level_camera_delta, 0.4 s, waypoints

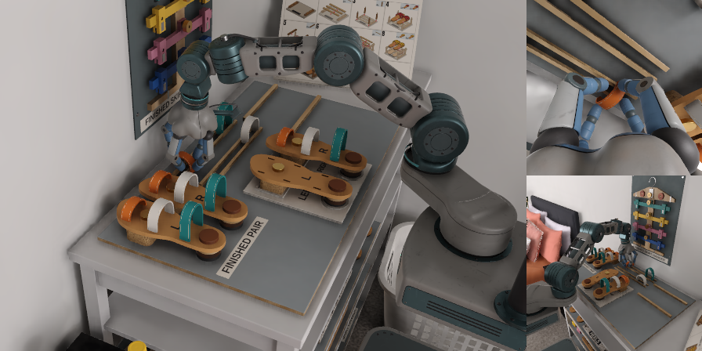R -120 834 1197, -8 99 10, -59 3 -81, 35, tips 0 -26 157, 22 0 161, 0 27 158, -47 0 158. Base. Camera 876, 4 59 81, 100 -6 0

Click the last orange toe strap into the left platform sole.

R500497501500500500499t500500500i492500499m500501500r511500498 B500500500
